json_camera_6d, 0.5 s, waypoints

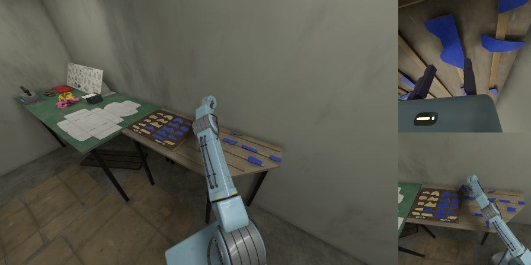R 63 -39 980, -1 79 61, 50 -53 69, 58. Head -26 38. Camera 619, 0 -79 -62
{"arm": {"position": [0.063, -0.039, 0.980], "rotation": [-0.865, -0.312, 0.394, 0.502, -0.528, 0.685], "gripper": 0.058}, "head": [-0.455, 0.663]}

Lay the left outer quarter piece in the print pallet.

{"arm": {"position": [0.063, -0.020, 0.994], "rotation": [-0.865, -0.312, 0.394, 0.503, -0.528, 0.685], "gripper": 0.058}, "head": [-0.455, 0.663]}
